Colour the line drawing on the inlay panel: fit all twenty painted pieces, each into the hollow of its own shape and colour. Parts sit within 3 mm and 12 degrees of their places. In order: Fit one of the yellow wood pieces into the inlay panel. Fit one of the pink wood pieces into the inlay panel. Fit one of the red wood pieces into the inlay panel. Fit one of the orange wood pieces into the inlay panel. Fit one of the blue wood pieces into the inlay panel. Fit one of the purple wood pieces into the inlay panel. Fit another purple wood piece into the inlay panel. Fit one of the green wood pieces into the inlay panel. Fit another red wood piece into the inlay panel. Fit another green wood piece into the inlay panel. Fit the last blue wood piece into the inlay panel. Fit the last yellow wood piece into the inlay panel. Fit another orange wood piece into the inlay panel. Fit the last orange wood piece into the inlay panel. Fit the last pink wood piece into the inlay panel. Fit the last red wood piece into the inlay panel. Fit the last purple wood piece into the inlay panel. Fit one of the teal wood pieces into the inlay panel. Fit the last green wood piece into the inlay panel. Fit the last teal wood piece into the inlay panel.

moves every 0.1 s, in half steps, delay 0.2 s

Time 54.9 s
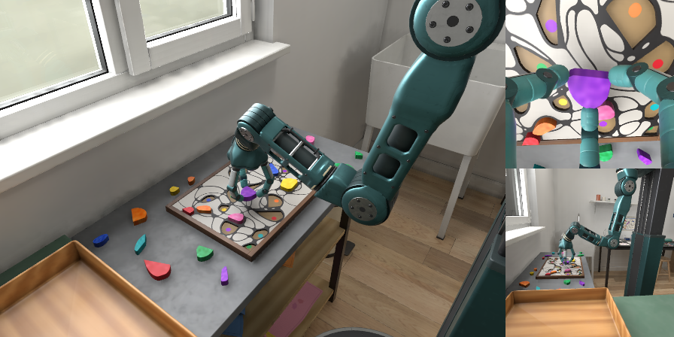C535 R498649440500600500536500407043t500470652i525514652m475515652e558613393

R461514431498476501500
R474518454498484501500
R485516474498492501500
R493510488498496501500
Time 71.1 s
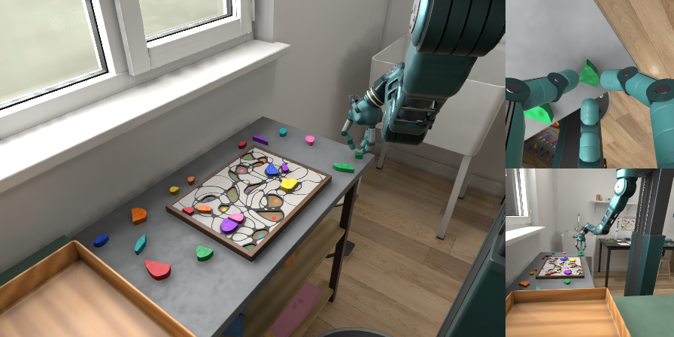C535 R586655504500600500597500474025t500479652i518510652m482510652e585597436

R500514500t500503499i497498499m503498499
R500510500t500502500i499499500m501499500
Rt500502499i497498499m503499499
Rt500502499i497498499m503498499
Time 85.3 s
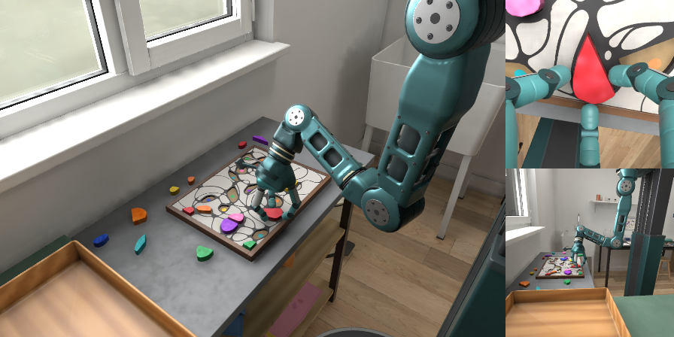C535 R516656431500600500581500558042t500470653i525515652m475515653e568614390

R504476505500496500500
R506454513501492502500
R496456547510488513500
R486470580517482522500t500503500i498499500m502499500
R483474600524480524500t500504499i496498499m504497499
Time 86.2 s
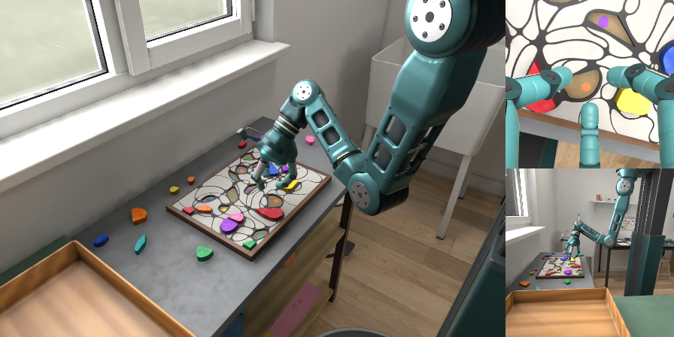C535 R513645451483597515570502571037t500473652i523513652m477513652e563613400

R522496605545470492500
R531494603549466484500
R537488601549462479500
R546486596550458470500
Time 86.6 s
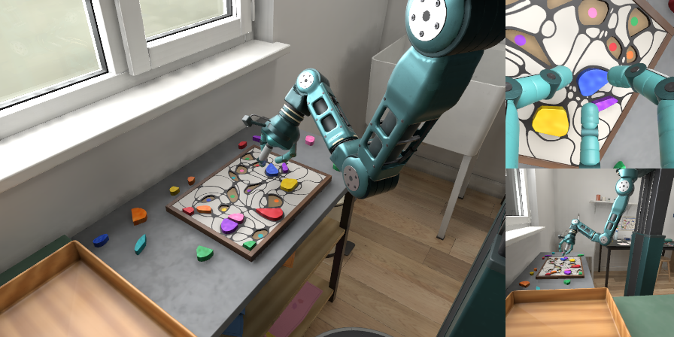C535 R514642475475589538556482581038t500473653i524514652m476514653e562610410

R554486590550452460500
R561488577544448450500
R567492565537444443500
R573496550527442438500
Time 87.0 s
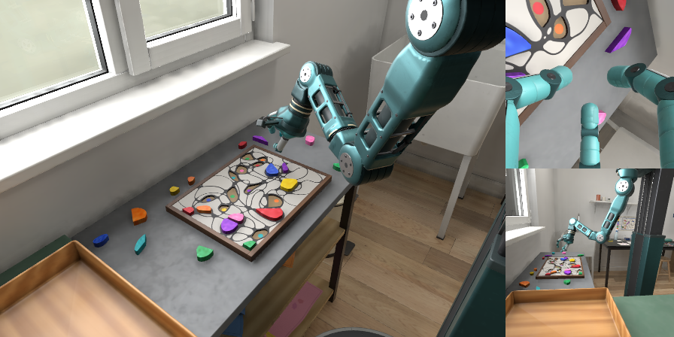C535 R524640496476576560522444580038t500473653i524514652m476514653e561608416

R576502534516442434500
R580506518502442432500
R583508505491442433500
R585514489478442436500
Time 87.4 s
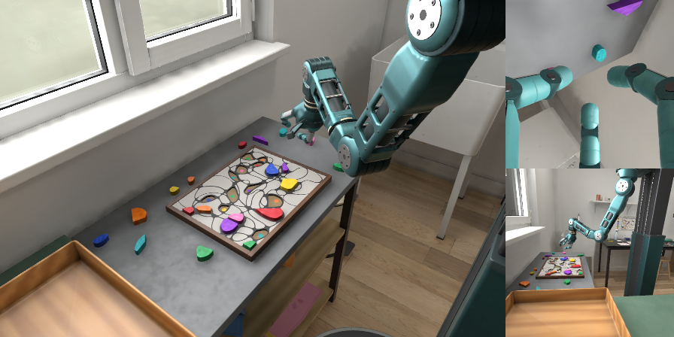C535 R539639507480572566463432563038t500473653i524514652m476514653e561606421

R585518476467444439500
R583520460456444448500
R577526446449448459500
R563536438449456474500
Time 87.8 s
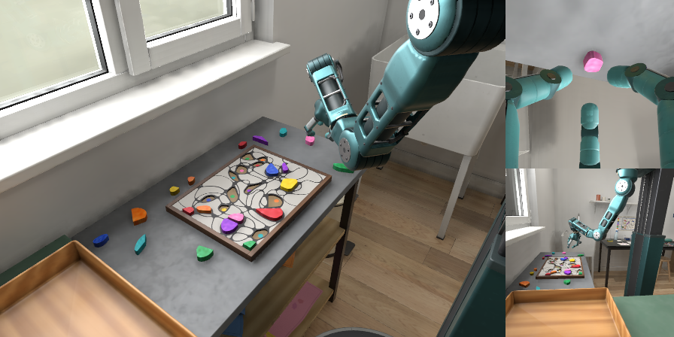C535 R557642506491587548416468543038t500473653i524514652m476514653e562605424

R548546434452466487500
R531546445461478495500
R517538461472488500500
R507522479486494501500
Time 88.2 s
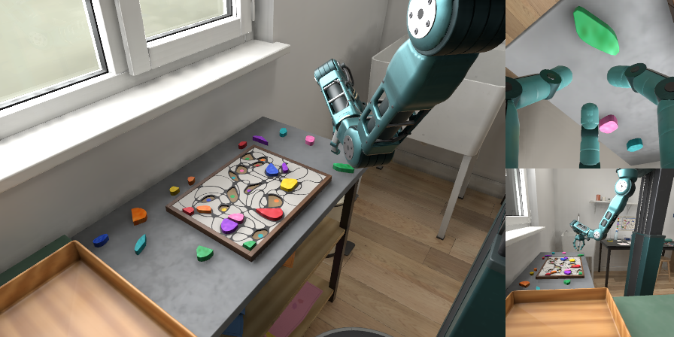C535 R571649493500599513402497518038t500473653i524514652m476514653e564605425

hold
hold
R500498500
R500500500
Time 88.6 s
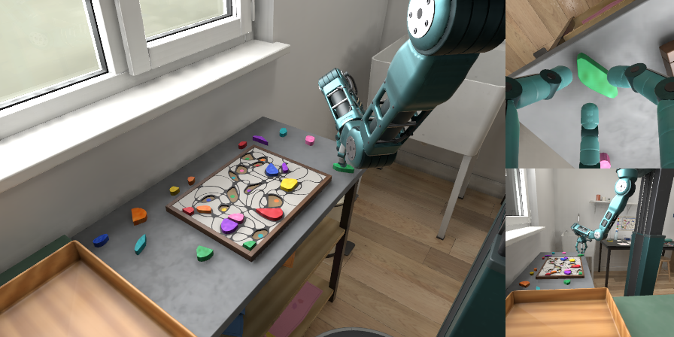C535 R573655487499600499401499512038t500473653i524514652m476514653e565605424

R500512500
R502522499
R502524499
R500522500t500503500i498499500m502499500
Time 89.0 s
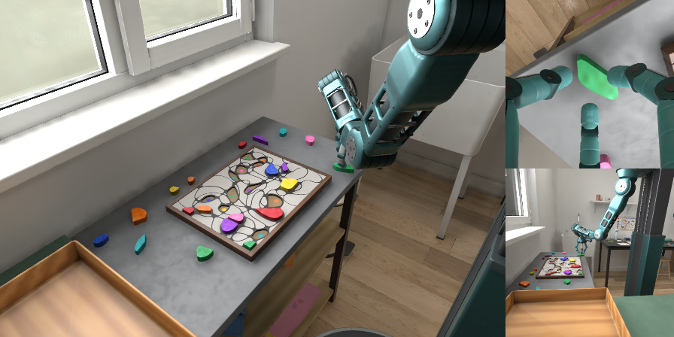C535 R573656487499600500401499512038t500473653i524514652m476514653e565605424

R500514500t500503499i497498499m504498499
R500508500t500504499i496498499m505497499
R500504500t500501500i499500500m501499500
Ri500500501
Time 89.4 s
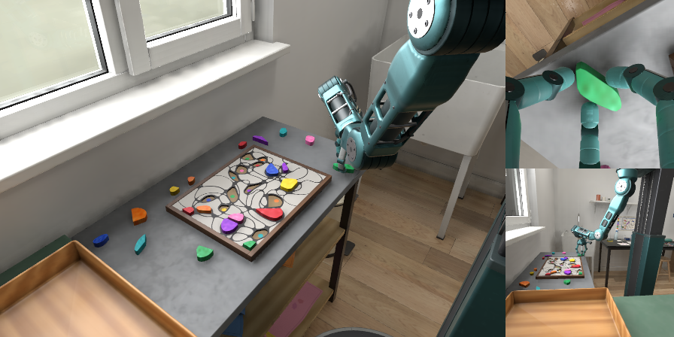C535 R573660487499600500401499512034t500475652i522513652m478512652e566605424

hold
Rt500502500i499499500m502499500
Rt500505500i496498500m504498500
hold
Rt500501500i499500500m501500500
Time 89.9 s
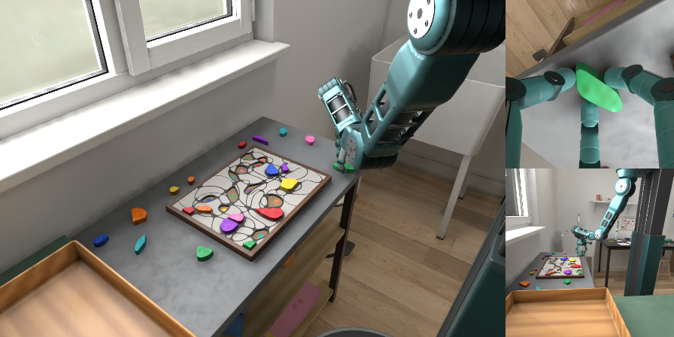C535 R573661487499600500401499512031t500477652i521512652m480512652e566605424

Rt500502499i495497498m504498498
Rt500502498
Rt500504499i494497498m506497498
hold
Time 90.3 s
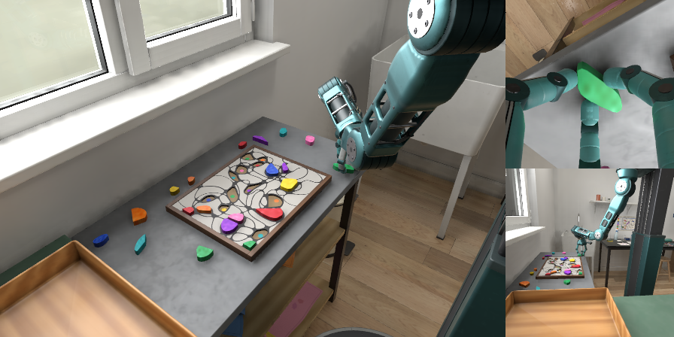C535 R573661487499600500401499512028t500479653i520512653m481511652e566605424

hold
Rt500503499
hold
R500496500
R497472500499498498500
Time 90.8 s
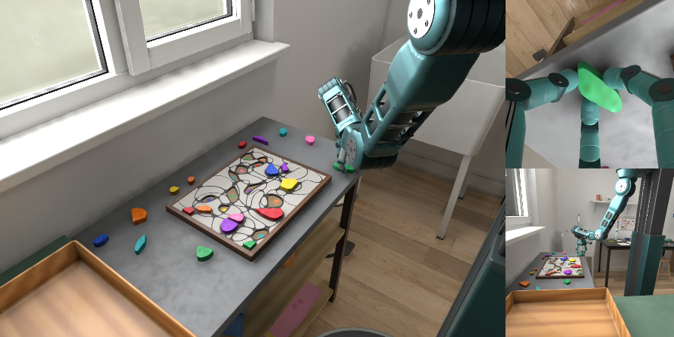C535 R573661487499600500401499512027t500480653i520512653m482510653e566605424

R490450497499494498500
R459448487500472500500
R424460471500448500500
R402476463500432500500
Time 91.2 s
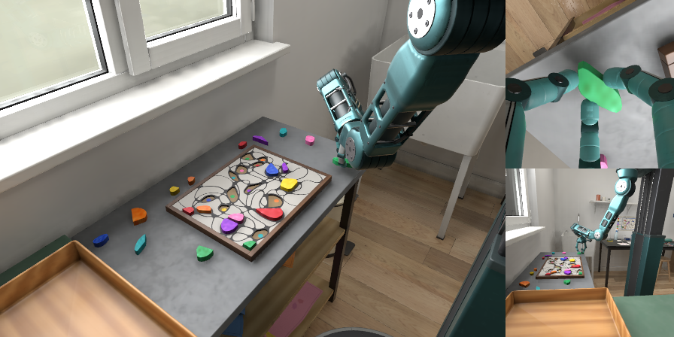C535 R572654486500600500400500508027t500480653i520512653m482510653e565605424

R395488461500426500500
R392496460500422500500m505499498
R393500462500422503500
R396502462500424503500m505499498
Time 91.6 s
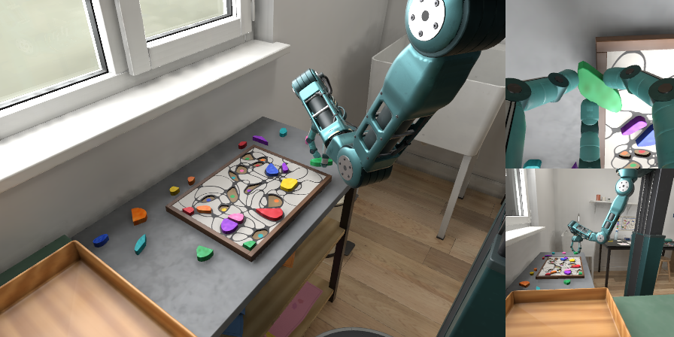C535 R551649479501600500409501459027t500480653i520512653m482510653e560609414

R395500461500424503500m505499499
R393500462500424503500m505499499
R393500462498424501500m505499498
R393500462498424501500m505499498
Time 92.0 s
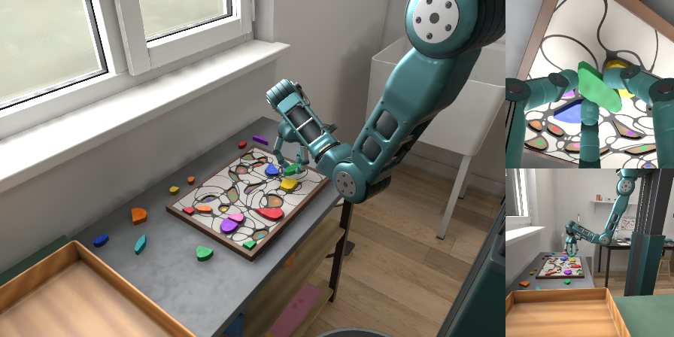C535 R529649470500600500445500416027t500480653i520512653m482511653e557611406

R393500462500426503500t500502499m505499498
R396502462500428503500m505499498
R399506463500432503500m505499498
R411514468500442503500m505499498
